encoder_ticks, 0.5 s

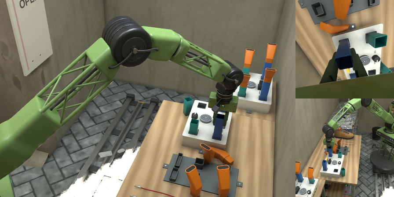R joints 3 49 75 0 56 -47, 1019 -51 135, 0 0 -100, -70 72 0, 33. Torso joints 563. Base. Camera 239 -874 1049, 38 72 -58, 89 -46 1
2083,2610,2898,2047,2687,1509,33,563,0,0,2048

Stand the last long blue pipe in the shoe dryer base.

2083,2615,2901,2048,2678,1509,68,563,0,0,2048
